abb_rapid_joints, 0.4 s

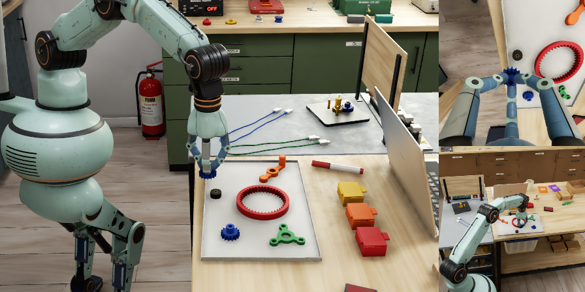R joints 113 55 57 8 72 -16, -269 -612 984, -1 0 -100, -17 -99 0, 12, tips 0 -16 145, 11 6 145, -12 7 145. Torso joints 262. Base. Camera -1219 -1092 1621, 79 38 -48, 43 -90 0
MoveAbsJ [112.6,54.8,56.9,8.0,71.6,-15.8], vmax, fine, tool0;
g_MoveTo 11.7;
Set_thumb [0.0,-15.7,145.3];
Set_index [10.6,6.3,144.9];
Set_middle [-11.8,6.5,144.8];
Set_torso [262.1];
Set_base [0.0,0.0,0.0];

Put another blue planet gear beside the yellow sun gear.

MoveAbsJ [112.4,54.4,57.4,7.9,71.4,-15.6], vmax, fine, tool0;
g_MoveTo 0.0;
Set_thumb [0.0,-5.7,140.3];
Set_index [0.9,-0.5,139.4];
Set_middle [-1.7,-0.2,138.8];
Set_base [23.0,1.6,0.0];
